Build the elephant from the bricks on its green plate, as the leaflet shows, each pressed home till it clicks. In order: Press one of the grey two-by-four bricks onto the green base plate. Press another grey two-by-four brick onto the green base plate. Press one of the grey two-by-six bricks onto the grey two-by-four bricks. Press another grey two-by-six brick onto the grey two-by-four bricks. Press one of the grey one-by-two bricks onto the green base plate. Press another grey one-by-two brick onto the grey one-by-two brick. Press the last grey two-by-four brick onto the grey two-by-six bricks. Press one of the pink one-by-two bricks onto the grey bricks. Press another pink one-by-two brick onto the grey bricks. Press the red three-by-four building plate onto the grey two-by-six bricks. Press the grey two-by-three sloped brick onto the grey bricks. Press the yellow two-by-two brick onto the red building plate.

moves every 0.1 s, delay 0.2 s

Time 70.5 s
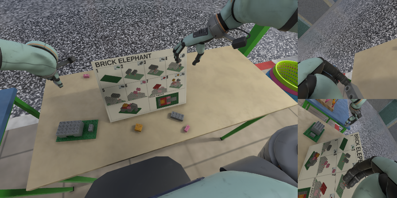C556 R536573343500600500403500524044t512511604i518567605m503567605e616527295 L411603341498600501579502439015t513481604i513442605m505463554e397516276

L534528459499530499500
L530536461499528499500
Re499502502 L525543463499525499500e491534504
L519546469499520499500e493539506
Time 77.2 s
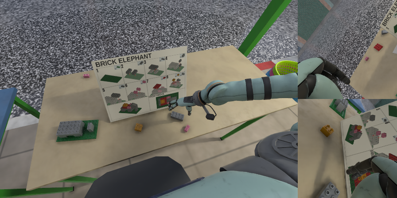C556 R542636327500600500406500533081t513492604i518586605m503587605e619549297 L395549293500600500499500400028t513489604i513433605m505463562e373526202

R501519500t500507500i500495500m500494500
R501509499t500507500i500496499m500494500
Rt500507500i500495500m500495500
Rt500507500m500495500
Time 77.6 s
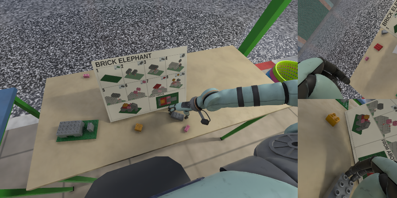C556 R542647327500600500407501536067t513500604i518579605m503580605e618558298 L394549293500600500499500400028t513489604i513433605m505463562e373526201

Rt500506500i500494500m500495500
R500499500t500507500i500496500m500498500
Rt501517500i499489500m500495500
Rt501528497i499483500m500492500
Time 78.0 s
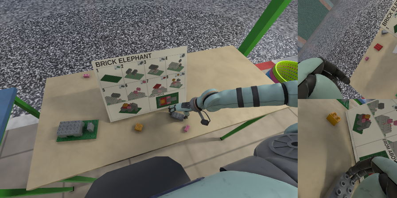C556 R542647327501600500407501536060t513503604i518576605m503576605e618558298 L395549293500600500499500400028t513489604i513433605m505463562e373526202

R498497498t502530496i499481499m500490499
R483491496500498500500t502530495i500480499m500489499
R466484494500496500500
R452481492500494500500e481513520
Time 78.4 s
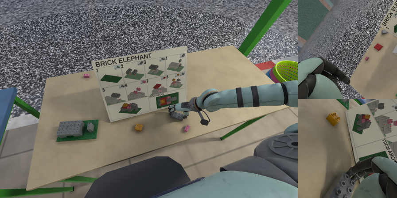C556 R541646327501600500407501536058t513505604i518576605m503576605e618558298 L394549293500600500499500400028t513489604i513433605m505463562e373526202

R443480490500493501500e472518526
R439482489500493501500e465521529
R439483489500493500500
R439486489500493500500
